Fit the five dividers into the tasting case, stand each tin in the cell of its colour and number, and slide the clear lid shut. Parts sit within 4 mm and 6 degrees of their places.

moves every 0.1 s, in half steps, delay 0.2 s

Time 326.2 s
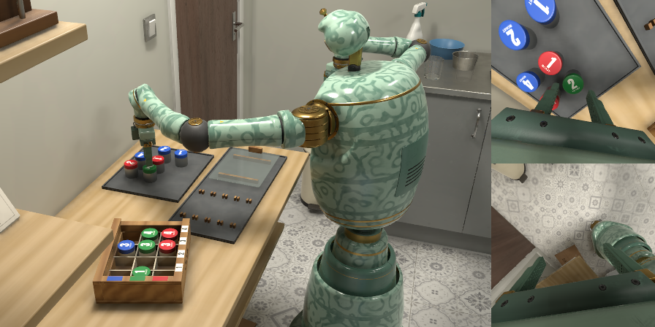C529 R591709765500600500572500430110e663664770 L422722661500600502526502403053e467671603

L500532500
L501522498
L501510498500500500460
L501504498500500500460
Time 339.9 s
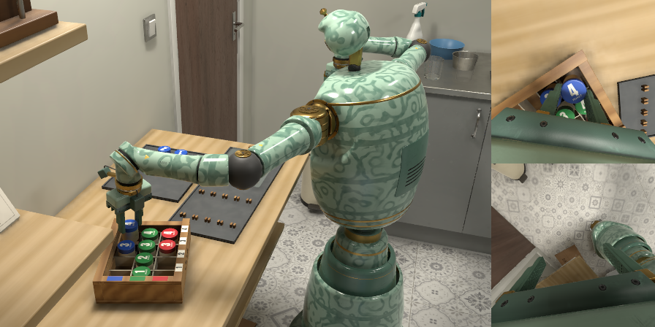C529 R591709765500600500572500430110e663664770 L422723567491599509571500571043e499666547

L501516498500500500510
L501506498498500499505
hold
L500500500
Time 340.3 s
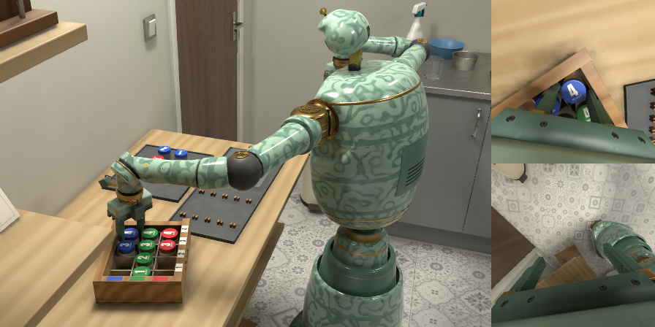C529 R591709765500600500572500430110e663664770 L422729567491599509571500571053e499667548

L500498500
L500484500
L502470501
L503460500
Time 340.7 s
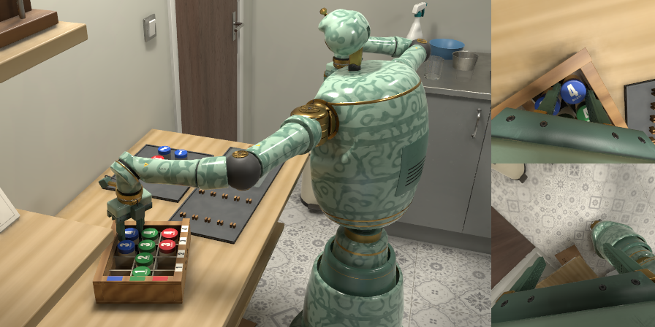C529 R591709765500600500572500430110e663664770 L422729567491599509571500571048e498667548

L502454504500498500505
L502460533500492500500
L503472565498486499500
L505488590497478497500
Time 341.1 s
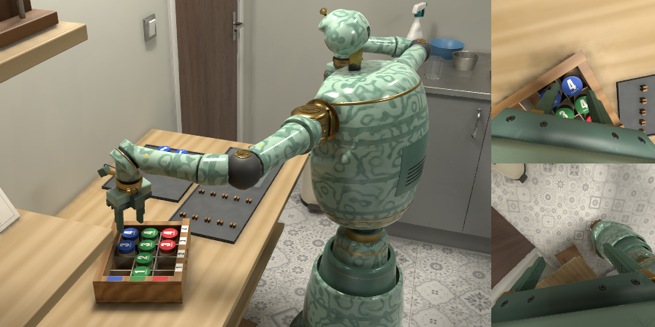C529 R591709765500600500572500430110e663664770 L422720568491599509569500572053e499667547

L507500607497474497500
L506504614498474499500
L506504614500472497500
L506504614500472497500
